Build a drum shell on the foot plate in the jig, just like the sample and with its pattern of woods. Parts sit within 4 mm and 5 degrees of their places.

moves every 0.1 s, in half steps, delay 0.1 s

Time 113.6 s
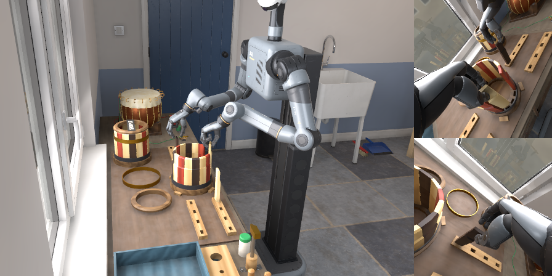C523 R467696706500600500403500476023t517527623i525567624m506566624r487540566e556651774 L510688662498600502596502473005t517466623i524442623m506445625r486457556e607652604

R500526500t500503500i500496500m500496500 L495518487502508499500
R500522500m500496500 L497518493
R500512500t500503500i500496500m500495500 L499516498
Rt500503500i500496500m500496500 L500514500
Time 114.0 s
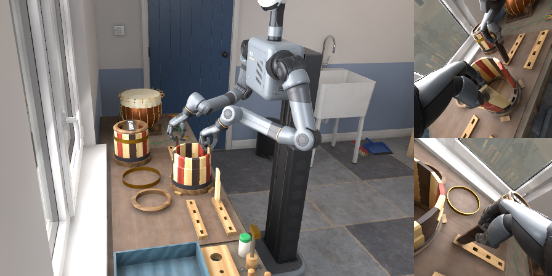C523 R467700706500600500403500476016t517530623i525563624m506562624r487540566e557652774 L509692661499600503595502469005t517466623i524442623m506445625r486457556e607651602

Rt500503500i500496500m500496500 L500512500
R500500500t500503500i500496500m500495500 L502508499
Rt500503500i500496500m500495500 L504504500
Rt500499500i500495500m500501500 L506502500
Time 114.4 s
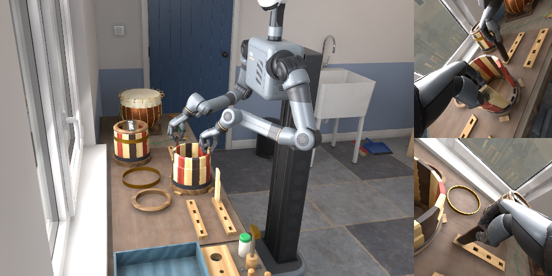C523 R467700706500600500403500476009t517532623i525559625m506557625r487540566e557652774 L509693661499600503595502469005t517466623i524442623m506445625r486457556e608651602

Rt501508498i500496499m500496498 L506502498
Rt502523492i499491496m500490495r500500498 L504506498
Rt504535484i499485493m500484492r500500497 L500510500
Rt505535483i499483492m500483491r500500497 L498514501t503468485i499516493m500520487
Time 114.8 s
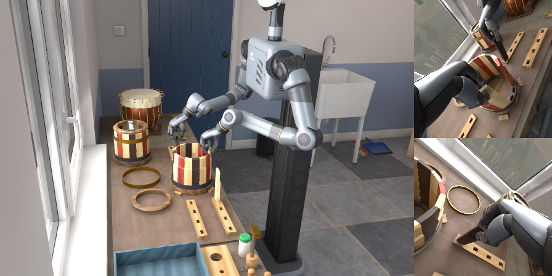C523 R467700706500600500403500476006t517534623i524557624m506557624r487540565e557652774 L510695660499600503595502469005t517466623i524442623m506445625r486457556e609650602

Rt505535483i499482492m500482491r500500497 L498518501
Rr500500497 L500518500
Rr500500497 L500514500
Rm500482490r500500497 L500506500
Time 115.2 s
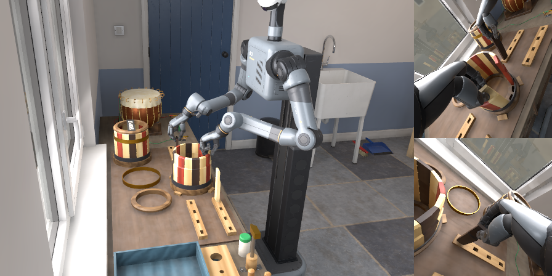C523 R467700706500600500403500476005t517535623i524557624m506556624r487540561e557652774 L510698661499600503595502469005t517466623i524442623m506445625r486457556e609651603

hold
Rr500501498
hold
Lt502476490i499512495m500515491
Rr500501499 Lt500491498i500504499m500506498
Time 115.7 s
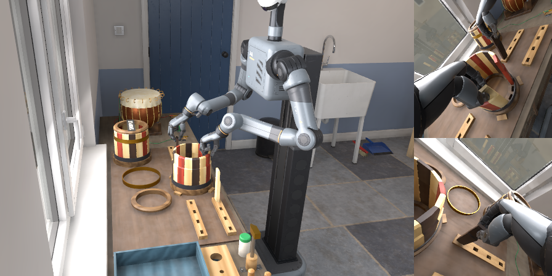C523 R467700706500600500403500476005t517535623i524557624m506556624r487541558e557652774 L510698661499600503595502469006t517466623i524442623m506445625r486457556e609651603

Lt500501500i500499500m500499500
Lt500501500i500499500m500499500
Rr500501499 Lt500501500i500498500m500498500
Lt500501500i500498500m500498500
Lt500505499i501494500m500493499r500501502
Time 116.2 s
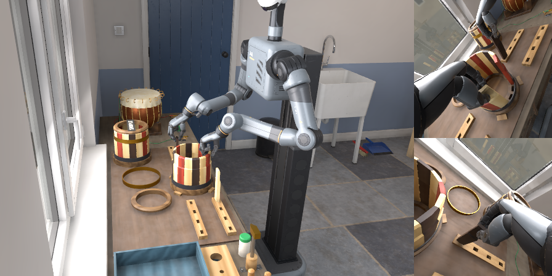C523 R467700706500600500403500476005t517535623i524557624m506556624r486543557e557652774 L510699660499600503595502469011t517469623i525440624m506442625r486457556e609651603

Lt500508500i501491501m500489500r500501505
L500500500t500505501m500491500r500501505
Lt500502501i500497501r500501505
Lr500501505
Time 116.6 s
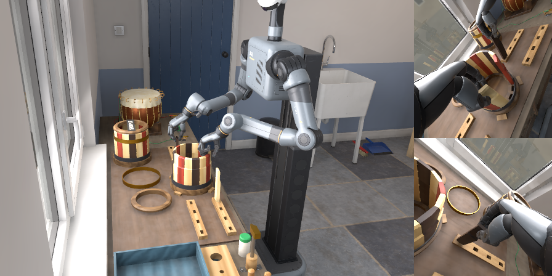C523 R467700706500600500403500476005t517535623i524557624m506556624r486543557e557652774 L510699661499600503595502469026t517475623i525432625m506433625r487458561e609651603

R500496500 Lr500501505
R500490500
R500470500
R502448499e489494511 L500498500
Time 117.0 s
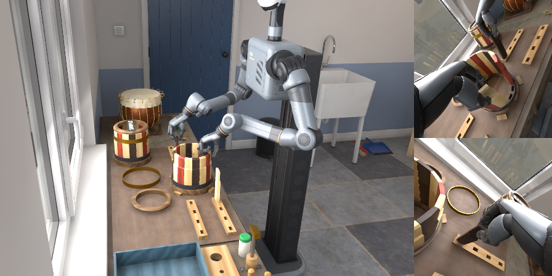C523 R467697706500600500403500476005t517535623i524557624m506556624r486543557e557652774 L510699660499600503595502469026t517475624i525432625m506432625r487460567e609651603

R506438500 L500486500
R516440496 L500474500
R534460488500498500500 L501460497
R557482481501496502500 L504452490500496500500
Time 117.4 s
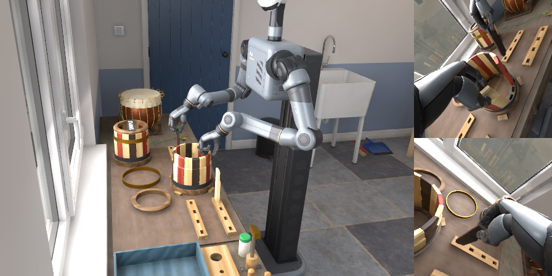C523 R471686705500600500403500476005t517535623i524557624m506556624r486543557e557651776 L510694660499600503595502469026t517475624i525432625m506432625r487460567e609650602

R584494472501496502500 L510464466500486500500
R603498466498494501500 L518484438497476499500
R614500461498494501500 L526496411497464499500
R617500454501494502500e563492500 L530504395497456499500
